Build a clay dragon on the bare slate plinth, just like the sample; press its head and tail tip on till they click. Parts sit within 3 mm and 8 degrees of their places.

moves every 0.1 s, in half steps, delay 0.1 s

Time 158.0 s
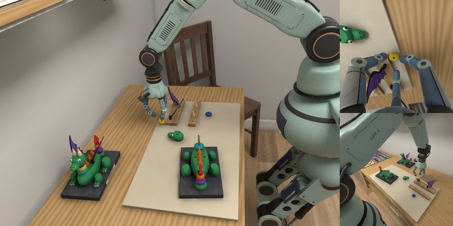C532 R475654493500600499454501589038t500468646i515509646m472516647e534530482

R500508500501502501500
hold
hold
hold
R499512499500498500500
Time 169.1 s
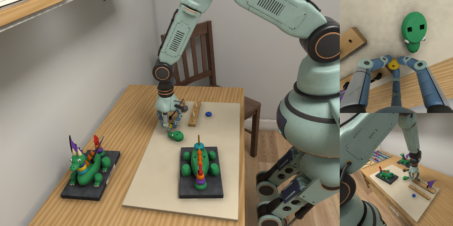C532 R486661481500600500404500471022t500480646i510506646m478513648e535527476

hold
hold
R500494500
R500486500
R500480500t500500502i500500502
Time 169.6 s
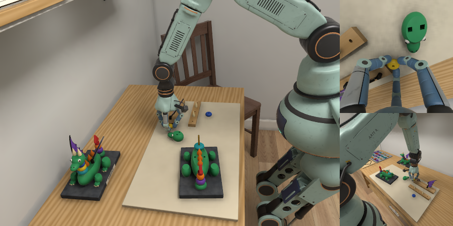C532 R486660481500600500404500471023t500479645i510506645m478513648e536526476

R500480500
R500488500t500501502i500501502
Rt500502501
Rt500503499i500500499
Rt500504498
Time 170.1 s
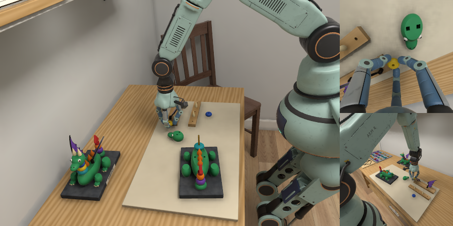C532 R486657481500600500404500471024t500478649i510506648m478513648e537524475

hold
hold
R506480489500496500500
R513460476500488500500
R525446454500478500500
